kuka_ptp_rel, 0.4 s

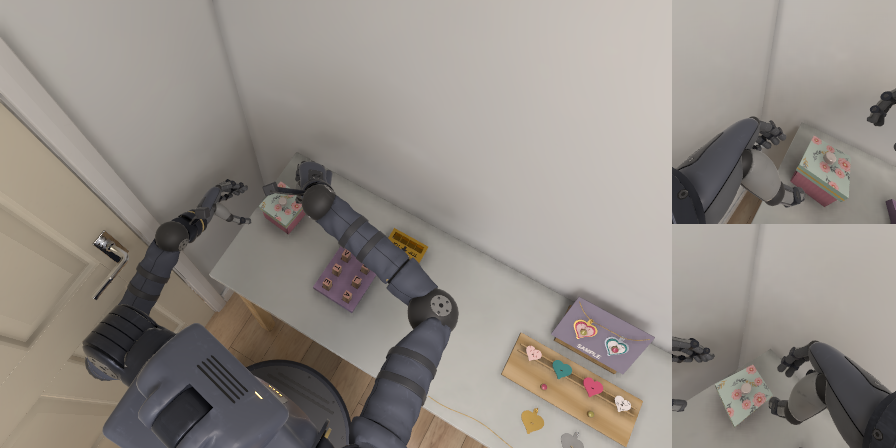R joints 79 3 -85 81 52 -60 65, 560 178 186, -7 25 -97, 92 39 3, 39, tips 15 20 124, 24 74 125, 6 74 125, -10 40 63, -22 40 56. L joints -16 23 15 125 32 -53 59, 481 305 108, 49 -59 -64, -77 -64 0, 76, tips 15 -1 124, 21 -92 125, 4 -92 125, -13 -93 122, -27 -90 109. Torso joints 768. Base. Camera 127 -157 1328, 32 18 -93, 49 -87 0

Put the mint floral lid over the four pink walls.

R: PTP_REL {A1 1.01, A2 1.46, A3 1.24, A4 0.97, A5 1.62, A6 -0.94, A7 -1.33}
R: GRIP(39.6)
R: SET_ring({ring_x 0.1, ring_y 0.2, ring_z 2.3})
R: SET_little({little_x 0.0, little_y 0.2, little_z 2.5})
L: PTP_REL {A1 -0.18, A2 0.34, A3 0.48, A4 0.41, A5 0.46, A6 -0.37, A7 0.10}
L: GRIP(76.0)
